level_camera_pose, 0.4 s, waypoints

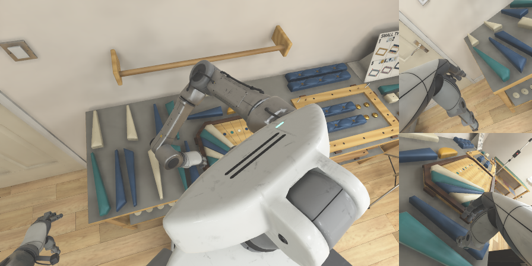R 8 961 355, 0 100 0, 94 0 34, 46, tips 14 20 134, 25 82 136, 6 82 135, -11 82 132. L -480 865 43, 0 100 0, 35 0 -94, 104, tips 9 10 133, 25 -112 135, 6 -113 135, -11 -113 131. Base. Camera 1839, 4 88 48, 100 -4 0
R502740339500600500594500534046t500500500i500500500m500500500r500500500 L380716261500600500535500406104t500500500i500500500m500500500r500500500 B500500500

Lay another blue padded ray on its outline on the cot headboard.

R502749339499600500594501534034t501507500i500493500m500495500r500491500
